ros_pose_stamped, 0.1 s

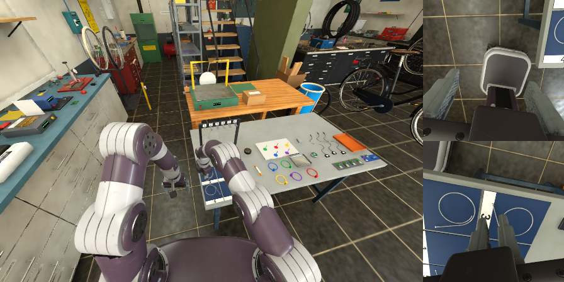R 529 29 77, 1 -3 -100, 83 55 -1, 16. L 381 163 171, 0 0 -100, 0 -100 0, 94. Base. Camera 26 -1 854, 73 -2 -69, -2 -100 0
right_pose: {position: {x: 0.5286, y: 0.0286, z: 0.0772}, orientation: {x: 0.472, y: 0.881, z: -0.009, w: 0.011}}
right_gripper: {position: 0.0163}
left_pose: {position: {x: 0.3807, y: 0.1629, z: 0.1710}, orientation: {x: 1.000, y: 0.000, z: -0.001, w: 0.001}}
left_gripper: {position: 0.0940}
base: {forward: 0.0000, left: 0.0000, turn_left: 0.000}

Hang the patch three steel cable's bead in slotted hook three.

right_pose: {position: {x: 0.5282, y: 0.0296, z: 0.0533}, orientation: {x: 0.458, y: 0.889, z: -0.004, w: -0.005}}
left_pose: {position: {x: 0.3805, y: 0.1630, z: 0.1710}, orientation: {x: 1.000, y: 0.000, z: 0.000, w: 0.001}}
base: {forward: -0.0001, left: -0.0002, turn_left: 0.000}
